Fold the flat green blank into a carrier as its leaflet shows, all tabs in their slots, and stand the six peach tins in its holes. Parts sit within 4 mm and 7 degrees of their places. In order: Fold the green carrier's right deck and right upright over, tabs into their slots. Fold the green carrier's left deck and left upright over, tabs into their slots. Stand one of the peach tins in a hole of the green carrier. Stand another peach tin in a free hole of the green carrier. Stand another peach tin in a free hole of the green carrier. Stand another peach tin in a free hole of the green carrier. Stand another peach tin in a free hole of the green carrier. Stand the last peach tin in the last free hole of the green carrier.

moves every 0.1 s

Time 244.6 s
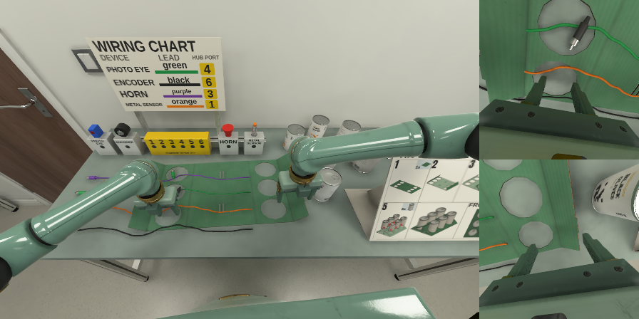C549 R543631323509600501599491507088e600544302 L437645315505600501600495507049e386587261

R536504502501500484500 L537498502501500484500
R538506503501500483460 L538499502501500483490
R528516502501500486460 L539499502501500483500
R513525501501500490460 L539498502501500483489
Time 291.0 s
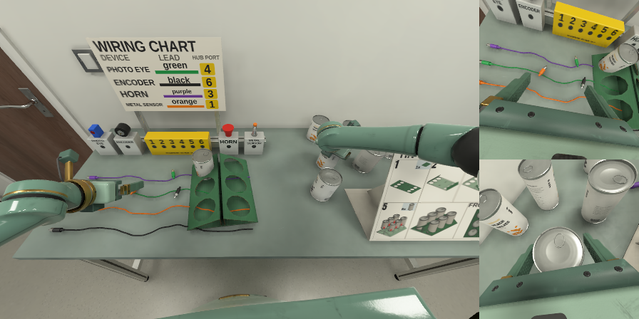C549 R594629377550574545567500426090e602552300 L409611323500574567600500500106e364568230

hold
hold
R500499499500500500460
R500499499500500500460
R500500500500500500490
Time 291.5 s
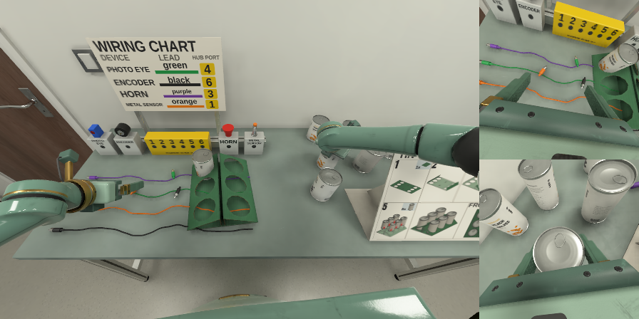C549 R594629377550574545567500426074e602552300 L409611323500574567600500500106e364568230

R500500500500500500490
R500500500500500500490
hold
R500497500
R500485500e504489499
R499471499e507482498
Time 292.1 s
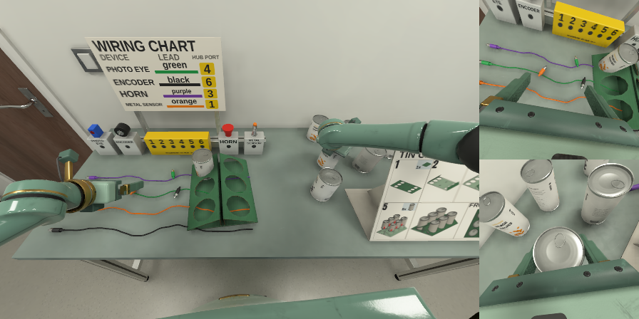C549 R594625376550574545567500426074e602550299 L409611323500574567600500500106e364568229

R492461497500499500500
R484459495500496500500
R476468494501490500500
R470481493501485500500
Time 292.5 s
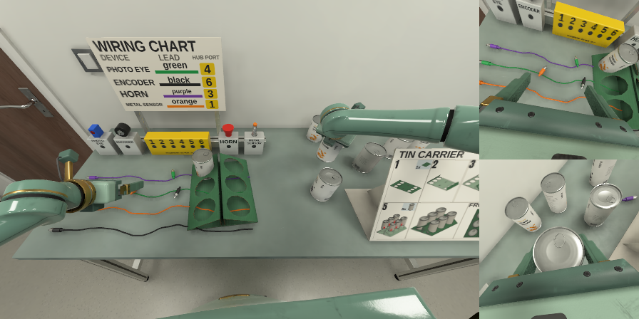C549 R586612374544574550575500434074e606543297 L409611323500574567600500500106e364568230

R465491491500483500500
R460496489500482500500
R458498488500483500500
R457499488500483500500e494498505
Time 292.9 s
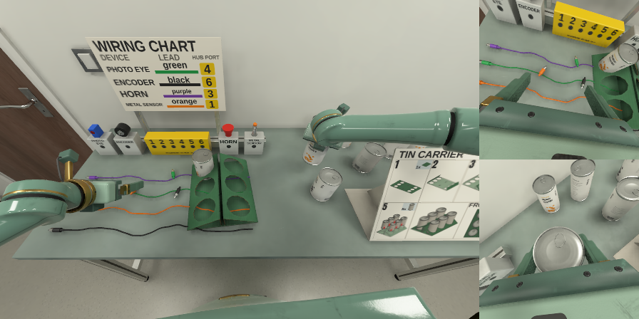C549 R568610370530574560590500456074e607542297 L409611323500574567600500500106e364568230

R457498488500482500500
R458498487500482500500
R457498487500482500500
R457497487500483500500
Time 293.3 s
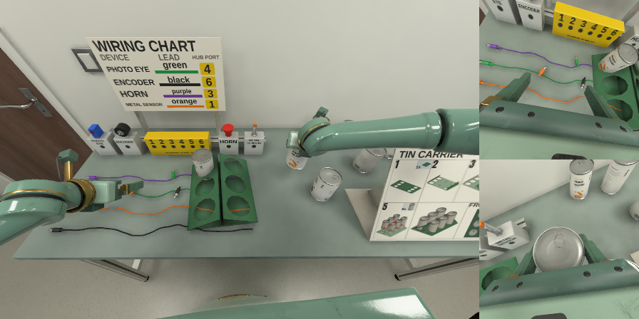C549 R549610365513574566598499482074e604542299 L409611323500574567600500500106e364568230

R458497487500483501500
R460498487500482501500
R460498487500482500500
R460497487500483500500e486496509
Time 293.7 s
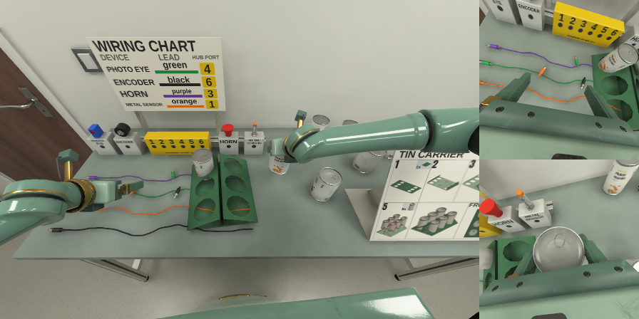C549 R531610359494574567600500509074e600543302 L409611323500574567600501500106e364568230

R460496487500483500500
R462496487500484500500
R469497489500487500500
R480498493500491500500
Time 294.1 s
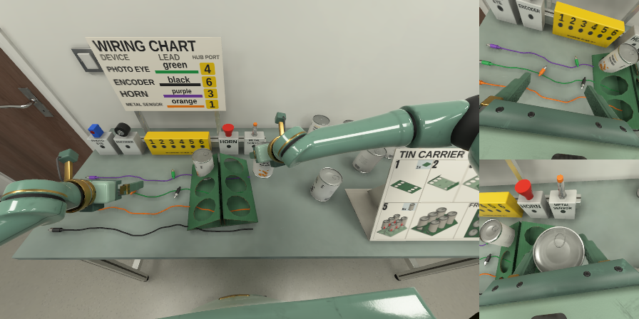C549 R516609355480574564595499530074e594542306 L409611323500574567600500500106e364568230

R490498496500495500500
hold
hold
hold
hold
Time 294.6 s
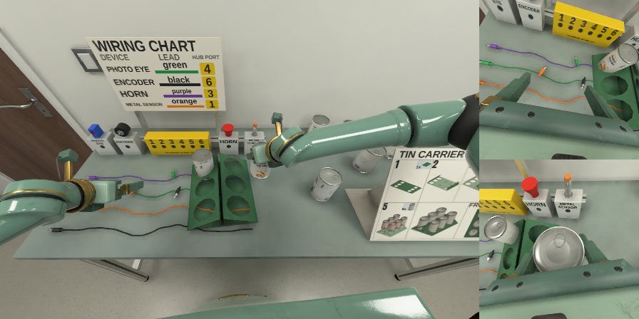C549 R514609354478574563594499533074e593542306 L409611323500574567600500500106e364568230

R488500508
R474501517
R463502524
R459503527
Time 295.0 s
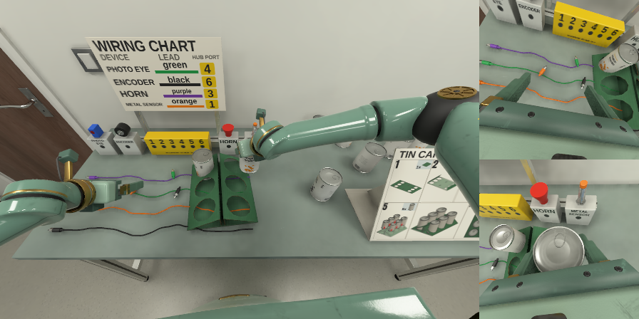C549 R502610362479575563595499533074e582543311 L409611323500574567600501500106e364568230

R462507525
R469513520
R482520510
R492523502
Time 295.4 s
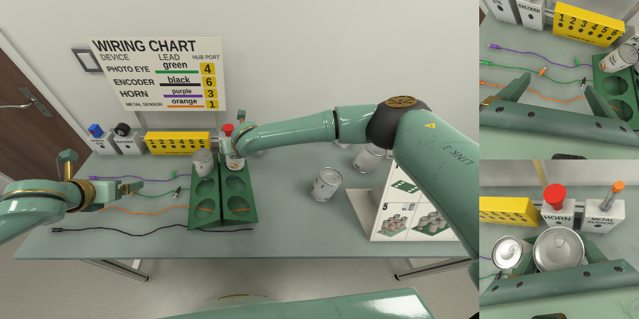C549 R491617370479575563595500533074e567549314 L409611323500574567600500500106e364568230

R497523499
R499521498
R499518498
R500514499
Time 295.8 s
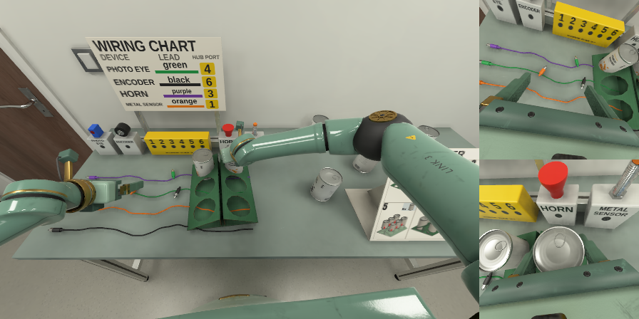C549 R490628370478574563594500533074e564555313 L409611323500574567600500500106e364568230

R501507499500500500500
R501502499500500500519
hold
hold
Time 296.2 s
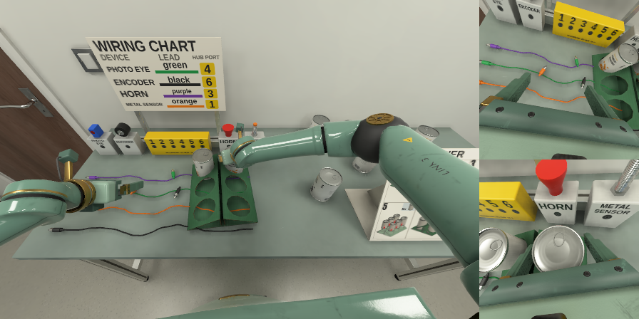C549 R490629370478574564595500533093e564557313 L409611323500574567600500500106e364568230

R500500499
R500498498
R501486496
R503472494
